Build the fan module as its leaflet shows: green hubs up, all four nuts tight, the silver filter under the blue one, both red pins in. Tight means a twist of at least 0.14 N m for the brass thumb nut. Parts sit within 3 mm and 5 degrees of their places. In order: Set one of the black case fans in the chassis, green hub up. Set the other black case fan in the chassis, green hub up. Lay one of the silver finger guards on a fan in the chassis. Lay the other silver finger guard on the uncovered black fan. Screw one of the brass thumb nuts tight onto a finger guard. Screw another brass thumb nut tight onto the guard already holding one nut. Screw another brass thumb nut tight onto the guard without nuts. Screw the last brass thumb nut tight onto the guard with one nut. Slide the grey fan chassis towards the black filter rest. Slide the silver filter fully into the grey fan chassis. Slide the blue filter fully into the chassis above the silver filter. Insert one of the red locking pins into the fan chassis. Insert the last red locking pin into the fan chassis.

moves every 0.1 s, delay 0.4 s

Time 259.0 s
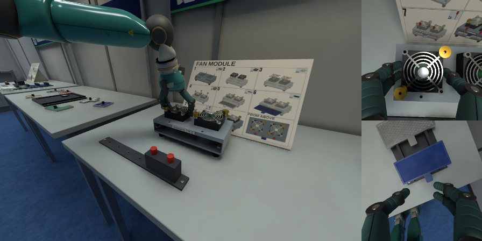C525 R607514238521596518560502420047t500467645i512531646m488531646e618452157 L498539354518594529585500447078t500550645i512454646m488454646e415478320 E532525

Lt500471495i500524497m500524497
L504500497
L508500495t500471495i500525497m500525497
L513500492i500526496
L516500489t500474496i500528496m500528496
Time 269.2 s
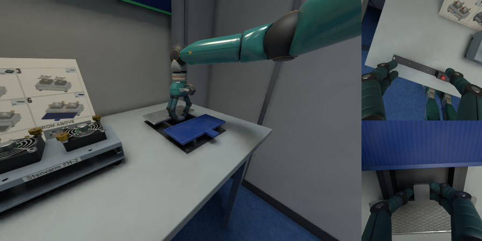C525 R499550374500600500424500436032t500475645i512523646m488523646e560486332 L393513224477596516554499584098t500558646i512443647m488443646e393451141 E460525

Rt500526490i500484494m500484494
R499494499t500526489i500481493m500481493
R499482498t500526488i500479492m500480492
R496472489502500502500m500479492
R491469476506499504500t500525489
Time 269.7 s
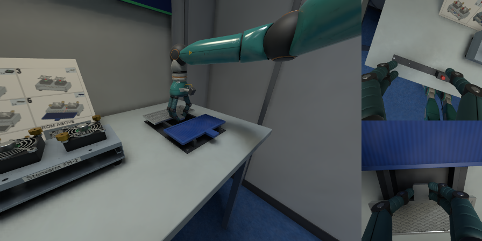C525 R499550374500600500424500436027t500477645i512521646m488521646e560486332 L393513224477596516554499584098t500558646i512443647m488443646e393451141 E460525

R489471465509498506500
R487475460512497508500
R486479457513497509500
R485482454513496509500
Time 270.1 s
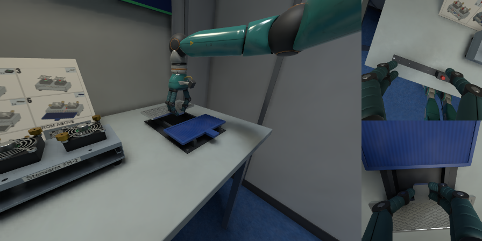C525 R497542370498600502424500435026t500478645i512521646m488521646e563484332 L393513224477596516554499584098t500558646i512443647m488443646e394451141 E460525

R484483452510496506500
R482484451504496502500
R481485451497495498500
R481487451492495494500
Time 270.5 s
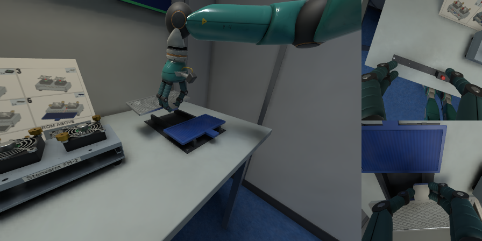C525 R491531352486597520426503432026t500478645i512521646m488521646e573479331 L393513224477596516554499584098t500558646i512443647m488443646e393451141 E460525

R481489451489496491500
R480490451487496490500
R482493455489497492500e460495499
R486496463494499496500e471488499
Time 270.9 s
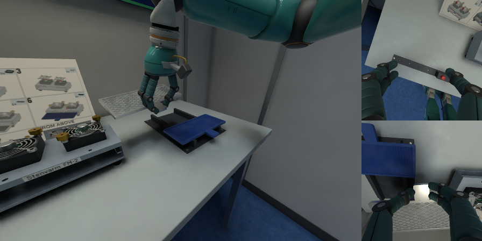C525 R483525331483596522431504428026t500478645i512521646m488521646e568479332 L393513224477596516554499584098t500558646i512443647m488443646e393451141 E460525

R491497475497500498500e482491499
hold
R499499498
hold
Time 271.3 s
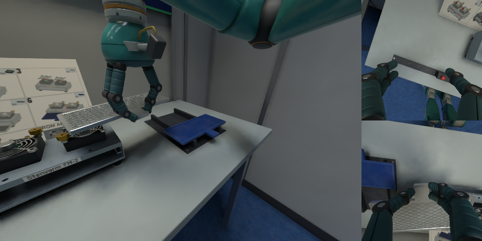C525 R475521309495600505435501424026t500478645i512521646m488521646e546478333 L393513224477596516554499584098t500558646i512443647m488443646e394451141 E460525

R500500500
B500501499
B498505498
B496510495
B494516493
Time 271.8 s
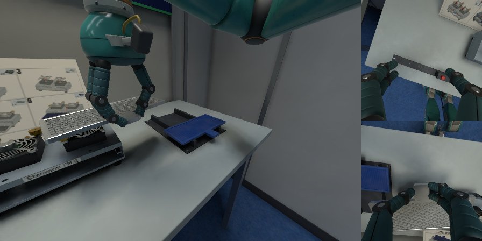C525 R474521306496600503435500424026t500478645i512521646m488521646e543477332 L393513224477596516554499584098t500558646i512443647m488443646e393451141 E460525

R499499499501500501500 B492521490
B490525488
B488528486
B487531485
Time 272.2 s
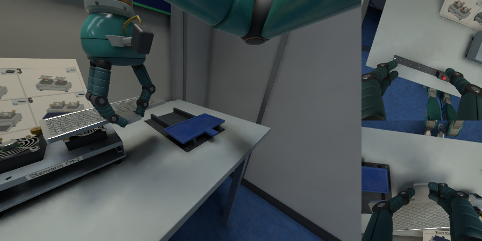C525 R480523302496600503435500424026t500478645i512521646m488521646e549479330 L399515220477596516554499584098t500558646i512443647m488443646e400452137 E460525

B487534484
B487536483
B486536482
B486536482
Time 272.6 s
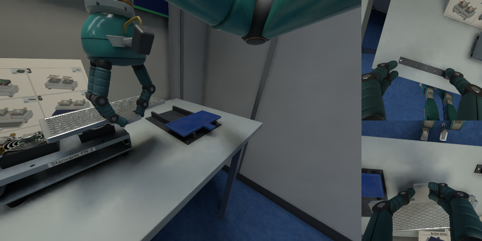C525 R474522309495600504435500424026t500478645i512521646m488521646e544478338 L394514226477596515554499584098t500558646i512443647m488443646e396451144 E460525

B486535483
B487533484
R500500500 B488531485
B489528487
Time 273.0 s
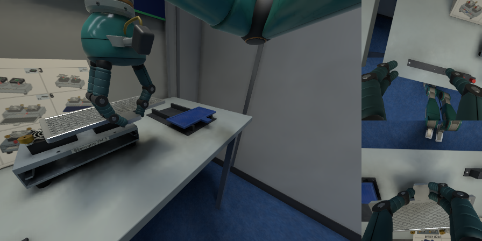C525 R476523305496600504434500425026t500478645i512521646m488521646e546479333 L394515224478596516555499583098t500558646i512443647m488443646e395453143 E460525

B491524489
B492519491
B494514493
B496510495
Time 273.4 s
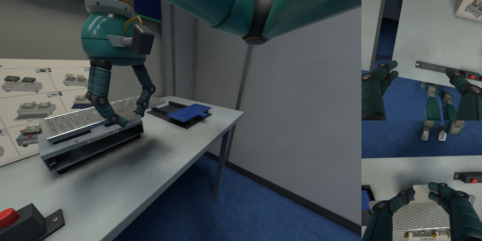C525 R473522302495600504435500424026t500478645i512521646m488521646e543478329 L392514219477596516554499584098t500558646i512443647m488443646e393452137 E460525

hold
hold
hold
hold
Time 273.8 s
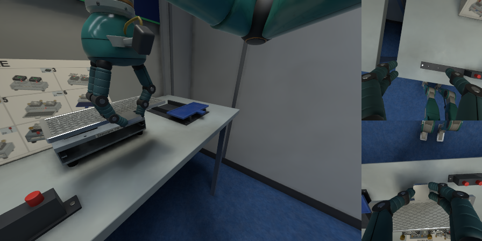C524 R474520305495600504435500424026t500478645i512521646m488521646e543476333 L393512223477596516554499584098t500558646i512443647m488443646e394450141 E460525

hold
hold
hold
hold
